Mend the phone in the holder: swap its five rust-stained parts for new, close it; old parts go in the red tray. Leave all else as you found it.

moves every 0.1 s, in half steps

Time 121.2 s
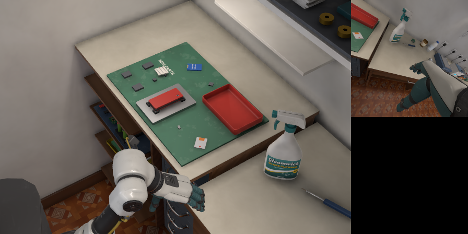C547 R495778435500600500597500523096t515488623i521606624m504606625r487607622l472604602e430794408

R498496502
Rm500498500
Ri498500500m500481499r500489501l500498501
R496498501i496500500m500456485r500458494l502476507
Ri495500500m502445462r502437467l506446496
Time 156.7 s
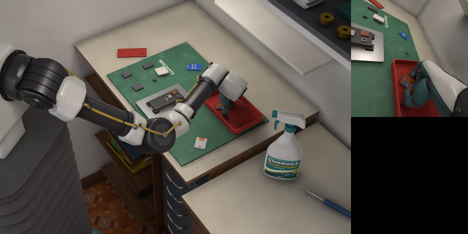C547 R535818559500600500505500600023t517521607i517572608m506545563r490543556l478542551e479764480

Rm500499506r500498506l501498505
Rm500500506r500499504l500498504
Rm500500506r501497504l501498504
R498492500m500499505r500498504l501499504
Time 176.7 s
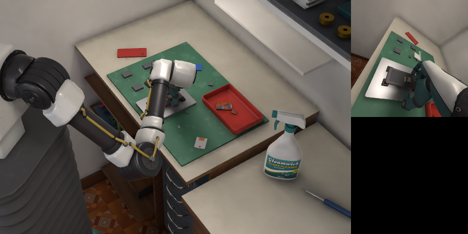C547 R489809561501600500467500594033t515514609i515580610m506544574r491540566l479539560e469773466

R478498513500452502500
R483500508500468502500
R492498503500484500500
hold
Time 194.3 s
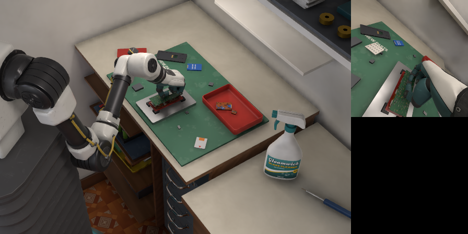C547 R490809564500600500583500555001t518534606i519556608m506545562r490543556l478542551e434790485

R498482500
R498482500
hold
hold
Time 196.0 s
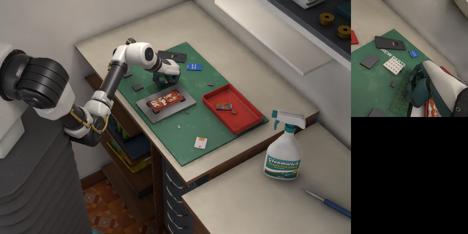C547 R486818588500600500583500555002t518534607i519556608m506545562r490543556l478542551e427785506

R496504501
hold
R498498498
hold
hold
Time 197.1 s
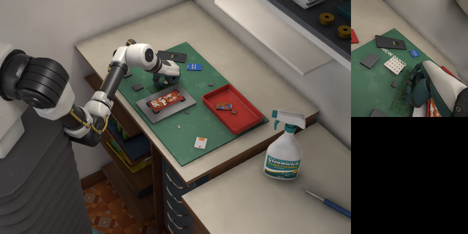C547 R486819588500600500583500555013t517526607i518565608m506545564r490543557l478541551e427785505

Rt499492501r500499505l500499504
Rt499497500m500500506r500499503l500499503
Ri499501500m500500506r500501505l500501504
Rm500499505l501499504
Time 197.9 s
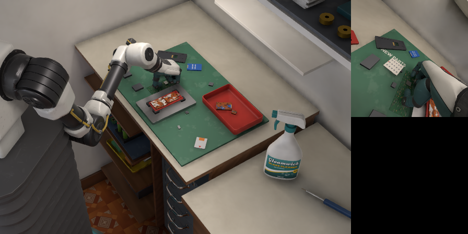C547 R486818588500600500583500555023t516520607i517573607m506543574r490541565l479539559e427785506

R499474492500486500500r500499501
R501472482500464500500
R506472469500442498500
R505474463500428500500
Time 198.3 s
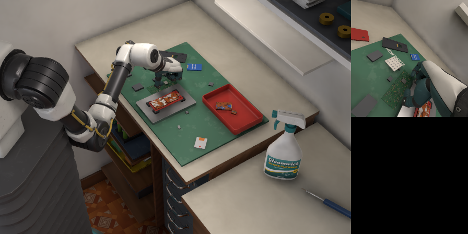C547 R487813584500600500567500575022t516520607i517573607m506543574r490540566l479539559e431786501

R506476459500422500500
R507478461500422500500
R505480461500422500500
R505484461500422502500
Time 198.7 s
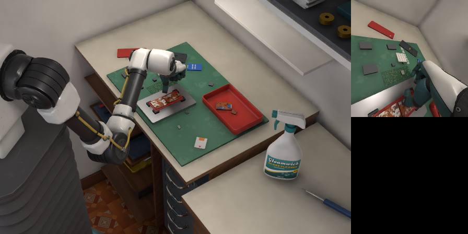C547 R488810577501600500521500598022t516520607i517573607m506543574r490540566l479539559e446786488

R505488461500422502500
R507490461500422502500
R507494463500426502500
R507498465500430502500
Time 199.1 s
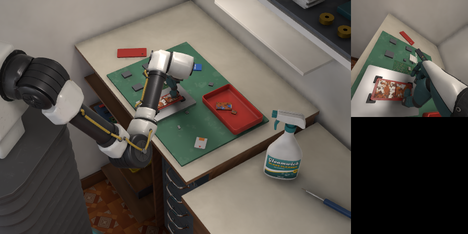C547 R490809570501600500472500596022t516520607i517573607m506543574r490540566l479539559e462778478

R504498471500440502500
R503500477500452500500
R502498484500468500500
hold
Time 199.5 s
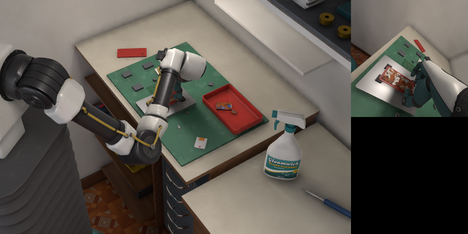C547 R490809566500600500445500584022t516520607i517573607m506543574r490540566l479539559e469774478

hold
hold
R498508500
R498518500
R496522501
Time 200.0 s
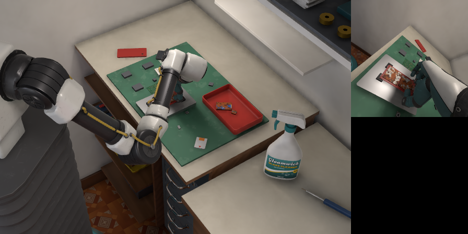C547 R491811566500600500445500584022t516520607i517573607m506543574r490540566l479539559e469774478

R498518500
R498512500
R498508498
hold
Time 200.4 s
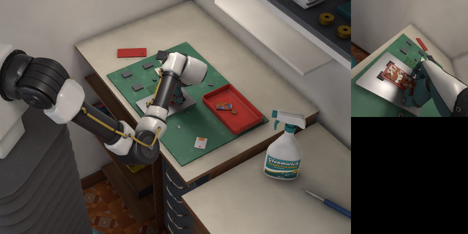C547 R491814566500600500445500584022t516520607i517573607m506543574r490540566l479539559e468775478

hold
hold
R498498500t501505500i500495501
hold
Ri501495500
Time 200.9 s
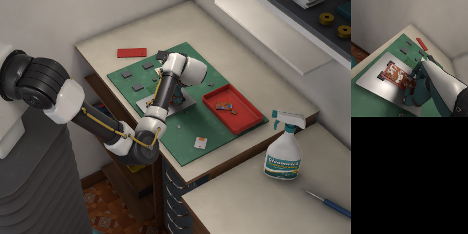C547 R490814566500600500445500584018t517524607i517570608m506543574r490540566l479539559e467775478

Ri501495500
Rt500500499i500498499
Rt500502498i500496498m500500498r500500498l500500498
Rt500505497i501494497m500500497r500500497l501500497
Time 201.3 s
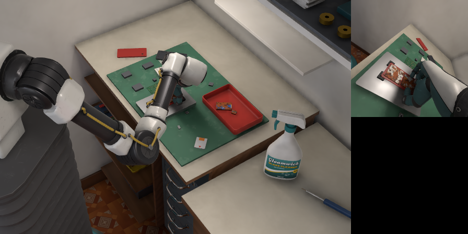C547 R490815566500600500445500584017t517523607i517569608m506543573r490540566l479539559e467775478

Rt500505498m500500497
Rt500506498i501493498m500500497r500500497l501501497
R498494500m500500497r500500497
R498490500m500500497l500500498
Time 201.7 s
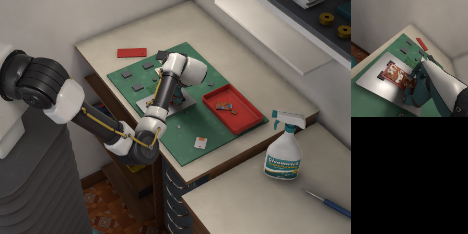C547 R491815566500600500445500584017t517524606i517569608m506543570r490540562l479540556e467775478

R498486500m500500497r500500497l500500498
R496480499
R496476499m500500497r500501497l500501498
R496474501
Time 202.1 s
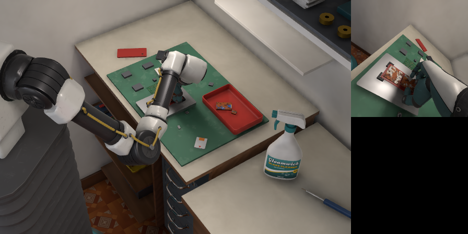C547 R490812565500600500445500584017t517524607i517569608m506543566r490540559l479540553e468774478

R498480500
Rm500501498r499501499l500501499
hold
hold
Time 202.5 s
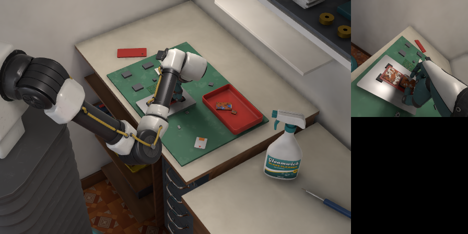C547 R490810565500600500445500584018t517524607i517569608m506544563r490542557l478541552e469773478

R522494497500508500500m500501499r500501499l500501499
R547492491500518500500
R579490487500532500500
R599492484500540500500
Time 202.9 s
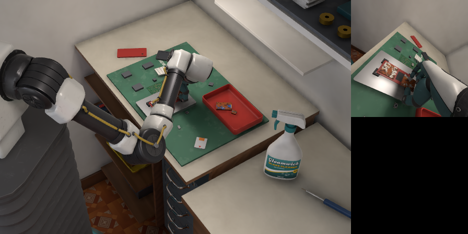C547 R498809564500600500454500589018t517524607i517569608m506545562r490542556l478542551e473770476

R611494482500546500500
R615494482500548500500
R613492482500546498500
R605492483500544498500
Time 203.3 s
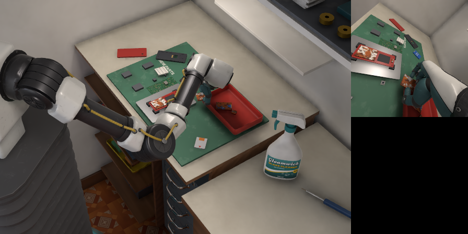C547 R520808561499600500483500599018t517524607i517569608m506545562r490542556l478542551e479764474

R587500486500536498500
R563514489500526498500
R535526493500516498500
R516532496
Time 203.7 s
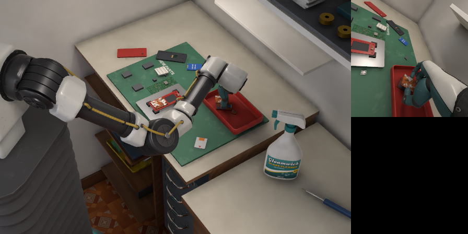C547 R534811559500600500502500600018t517524607i517569608m506545562r490542556l478542551e480762477

R504528499
R502522500500502500500
R500514498
R500510498
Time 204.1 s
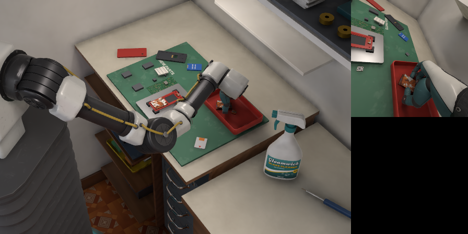C547 R535816559499600500504500600018t517524607i517569608m506545562r490542556l478542551e479763480

hold
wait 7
Rt500503499i501496499
Rt500499500i500499500
Rt500498500i500502500
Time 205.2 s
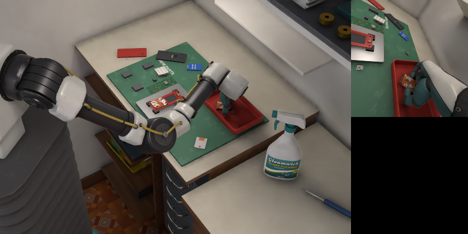C547 R535817559499600500504500600019t517523607i517569608m506545562r490542556l478542551e479764480

Rt499495500i499505500
Rt499497500m500500501
Rm500499505r500498503l500500503
Rm500499506r500498506l501498505
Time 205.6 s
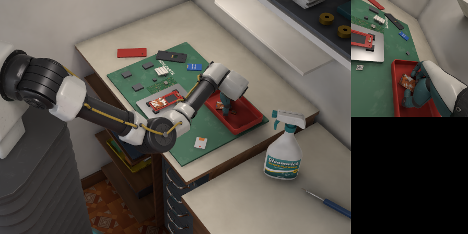C547 R536817559499600500504500600024t516520607i516574608m506544565r490541558l478542552e479764480

Rm500500506r500498505l501497506
R496494499m500500506l500499503
R496490499m500499505r500500502l500500502
R498486498m500499504r500500502l500500502
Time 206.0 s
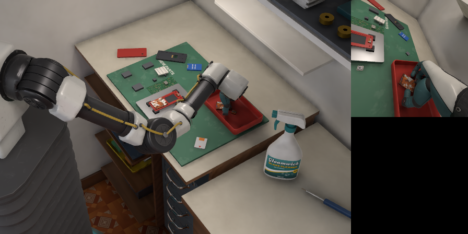C547 R535816559499600500504500600024t516520607i516574608m506544573r490540563l478540557e479763479

R498480498r500500502
R492468499r500500502
R482454499502496498500r500500502l500500501
R456456500502486498500
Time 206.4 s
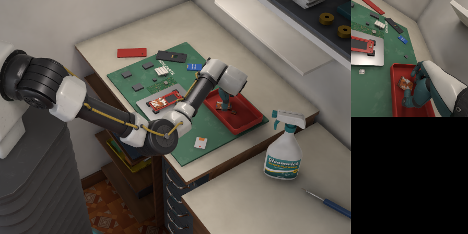C547 R534810559500600500503500600024t516520607i516574608m506543574r490540565l478540559e480762477

R421472499500474500500
R393486499500466502500l501499501
R381490501500462500500
R379490501500462500500
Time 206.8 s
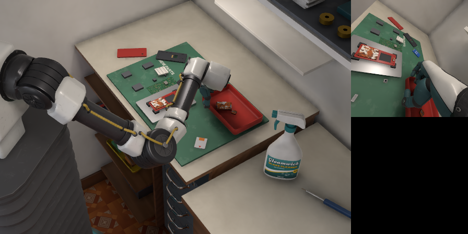C547 R514808559501600500481500598024t516520607i516574608m506543574r490540566l479539560e479763468

R379492501500460500500
R381494501500462502500
R385498502500462502500
R397502500498466502500
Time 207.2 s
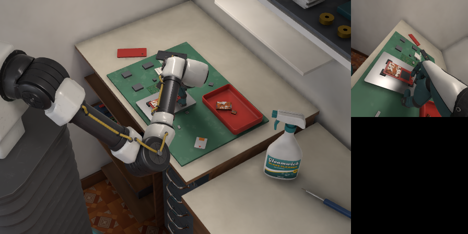C547 R492807559500600501457500590024t516520607i516574608m506543574r490540566l479539560e475768465

R415506500498472500500
R437506501500480500500
R456504502500486502500
R470502500
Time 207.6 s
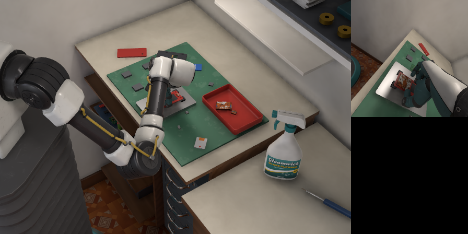C547 R481809559500600500446500584024t516520607i516574608m506543574r490540566l479539560e469773466

R486500500500496500500
hold
hold
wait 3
R498498502
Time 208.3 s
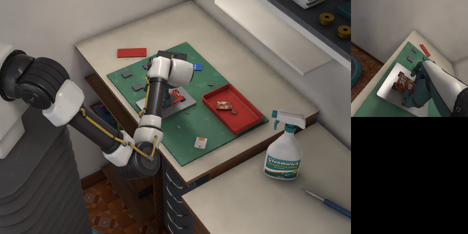C547 R480809558500600500445500583024t516520607i516574608m506543574r490540566l479539560e468774467

hold
hold
hold
R498508500
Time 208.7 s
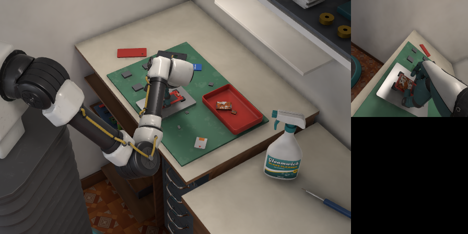C547 R480809559500600500445500583024t516520607i516574608m506543574r490540566l479539560e468774467

R498518500
R496522501
R498518500
R498512500
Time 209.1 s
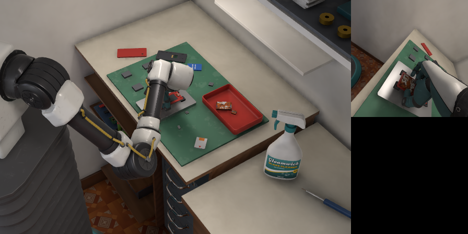C547 R480813559500600500445500583024t516520607i516574608m506543574r490540566l479539560e466776467

R498508500
hold
R498500500
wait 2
Rt501506500i501495500
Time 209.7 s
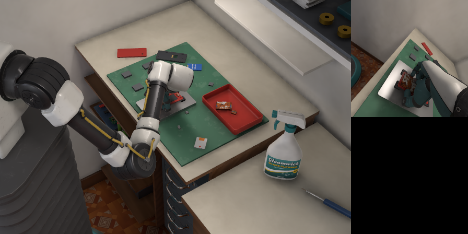C547 R480814559500600500445500583023t516520607i516574608m506543574r490540566l479539560e466776468

hold
Ri501495500
Rt500500499i500498499
Rt500502498i500496498m500500499r500501499l500500498
Rt500505498i501494498m500500497r500500497
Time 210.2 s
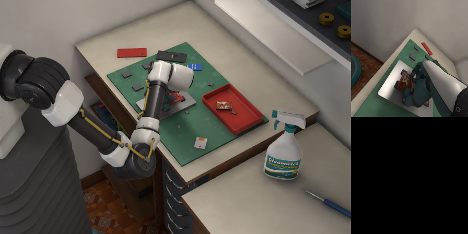C547 R480814559500600500445500583020t517522607i517571608m506543574r490540565l479539559e466776467

R498496500t500506498i501494498l501500497
R498494500t500507498i501493498m500500497r500500497
R498488500m500500497r500500497l501501497
R498482500m500500497r500500497
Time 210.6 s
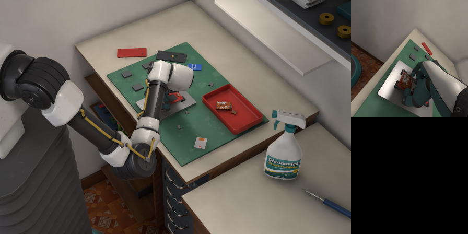C547 R480814559500600500445500583020t517522606i517571608m506543570r490540562l479539556e466776467

R498478500m500500497r500500497l500500498
R496474501m500500497r500500497l500500498
R496476501
Rm500500497r500501498l500501498
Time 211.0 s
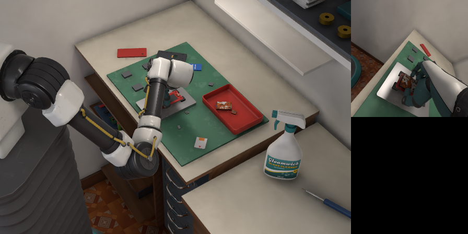C547 R480810559500600500445500583020t517522607i517571608m506544566r490540558l479540553e468775467

hold
hold
R520494501500504500500m500501498r499501499l500501499
R544492500500510500500
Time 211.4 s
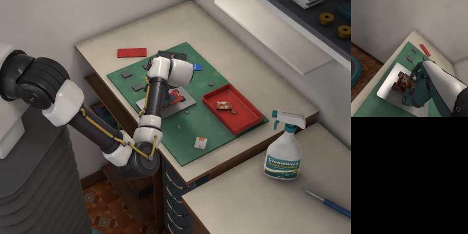C547 R481809559500600500445500584020t517522607i517571608m506544564r490541557l479541552e468774467

R576490497500518500500
R596490494500522500500m500501500r500502499l500501499
R610492494500526500500
R612496494500526500500
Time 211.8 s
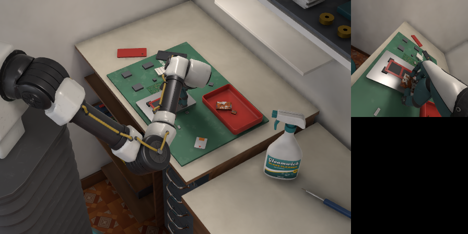C547 R496808558500600500455500589021t517522607i517571608m506545563r490542556l478542551e476767466

R613496496500526500500
R612496494500526498500
R610496494500524498500
R604498493500524498500
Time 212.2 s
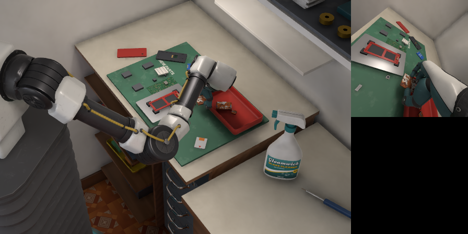C547 R520808557499600500473500596021t517522607i517571608m506545563r490543556l478542551e481762471

R586502496500520498500
R562510497500514498500
R534520499500508498500
R514526498
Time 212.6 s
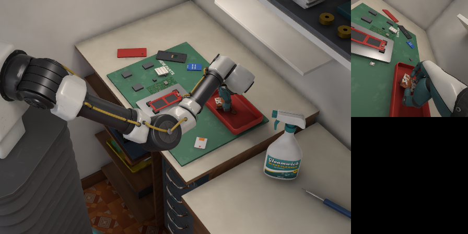C547 R534810557500600500482500598021t517522607i517571608m506545563r490543556l478542551e482759479

R502526498500502500500
R500518498
R498512500
R498508500
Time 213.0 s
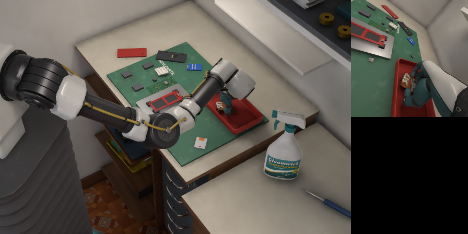C547 R535815557499600500484500599021t517522607i517571608m506545563r490543556l478542551e481760481

hold
hold
hold
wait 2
R497496496
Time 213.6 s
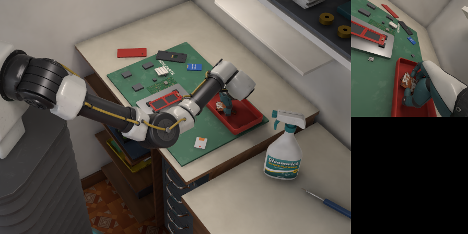C547 R535816557499600500484500599021t517522607i517571608m506545563r490543556l478542551e481761482

hold
hold
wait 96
Rt500503499i501496499
Rt500499500i500499500
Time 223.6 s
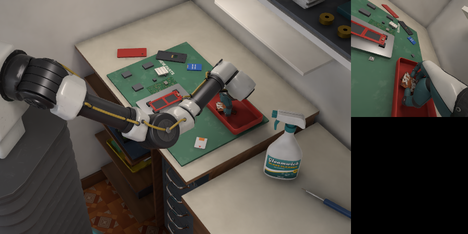C547 R535816556499600500484500599021t517522607i517571608m506545563r490543556l478542551e481761481

Rt500498500i500502500
Rt499496500i499504500
Rm500500501r500500501l500500501
Rt500498500m500499505r500498504l500498504
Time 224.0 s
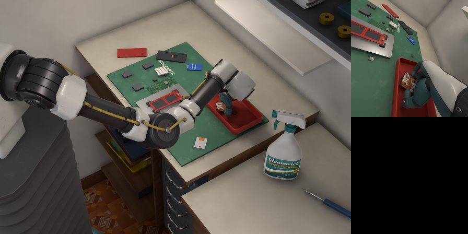C547 R535816556499600500484500599026t516518607i516575608m506545563r490543556l478542551e481761481

Rm500498507r500499503l500499503
Rm500498508r500498506l500499504
Rm500500506r500500504
R498492498r500500504l501498504
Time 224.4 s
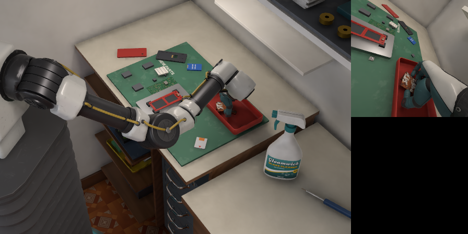C547 R535816556499600500484500599026t516518607i516575608m506543573r490541563l478540556e481761481

R498486498m500500502r500500502
R498478498r500500502l501499503
R496478499m500500501r500500502
Rr500500502
